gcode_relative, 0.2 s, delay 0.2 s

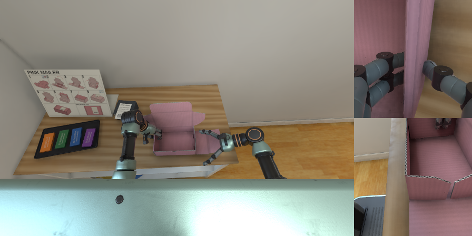R 333 -133 116, -2 87 -49, 100 0 -4, 126, tips 0 -84 141, 12 81 142, -12 83 141. L 414 115 43, 1 -34 -94, -2 94 -34, 9, tips 0 18 144, 12 -9 143, -12 -9 143. Base. Head 0 60. Camera 118 -2 770, 50 0 -86, 0 -100 0

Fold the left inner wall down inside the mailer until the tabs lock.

T1 G91 G1 X1.2 Y15.4 Z6.0 A1.7 B1.8 C0.5 S119.4
T1 M100 (index) 0.0 -6.8 0.2
T1 M100 (middle) 0.0 -2.9 -0.2
T2 G91 G1 X0.0 Y0.0 Z0.0 A0.0 B0.0 C0.0 S0.2
